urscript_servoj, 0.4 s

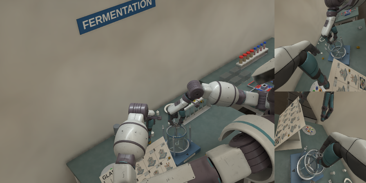R joints 57 32 -50 112 52 -75 9, 629 3 238, 0 1 -100, 64 77 1, 5, tips 22 40 153, 24 76 154, 9 55 79. L joints 68 62 -53 119 76 -65 2, 609 211 328, 1 1 -100, -67 74 0, 119, tips 21 14 152, 30 -130 154, 6 -130 154. Torso joints 543. Base. Camera -360 892 1378, 70 -46 -55, -61 -79 -12
servoj([0.9894, 0.5658, -0.8641, 1.9586, 0.9060, -1.3085, 0.1527]) # right
rq_move(243) # right
set_thumb([0.022, 0.040, 0.153]) # right
set_index([0.024, 0.076, 0.154]) # right
set_middle([0.009, 0.055, 0.079]) # right
servoj([1.1793, 1.0839, -0.9311, 2.0705, 1.3340, -1.1280, 0.0390]) # left
rq_move(0) # left
set_thumb([0.021, 0.014, 0.152]) # left
set_index([0.030, -0.130, 0.154]) # left
set_middle([0.006, -0.130, 0.154]) # left
set_torso([0.543])
set_base([0.000, 0.000, 0.0000])

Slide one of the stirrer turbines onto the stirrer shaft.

servoj([0.9782, 0.5670, -0.8682, 1.9529, 0.8975, -1.2953, 0.1468]) # right
rq_move(255) # right
set_thumb([0.023, 0.048, 0.151]) # right
set_index([0.025, 0.069, 0.152]) # right
set_middle([0.009, 0.056, 0.078]) # right
set_base([0.000, 0.000, 0.0003])
